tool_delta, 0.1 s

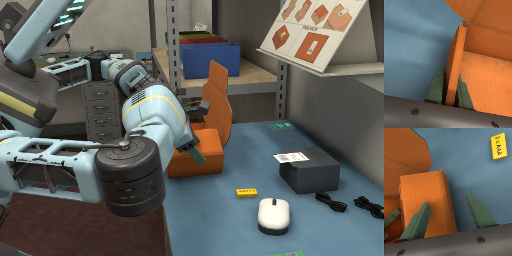R 4 378 929, 44 78 44, 19 40 -90, 62. L -35 448 1198, 54 84 9, 19 -1 -98, 16. Base. Camera 474, -1 32 95, 100 3 0

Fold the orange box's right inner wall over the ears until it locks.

R499494509501501502497 L497499509500502500500 B500500500
